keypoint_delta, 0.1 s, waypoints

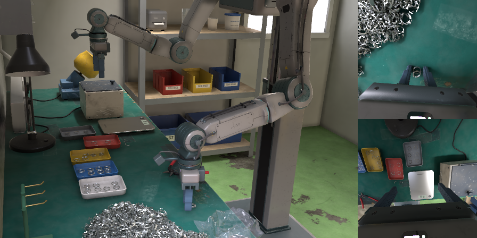R -304 396 1650, 0 100 0, -35 0 94, 110. L 50 645 1085, 1 100 0, -7 0 100, 31. Camera 657, 1 33 94, 100 -4 0

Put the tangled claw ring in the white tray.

R500500500 L500500500500501495499501505
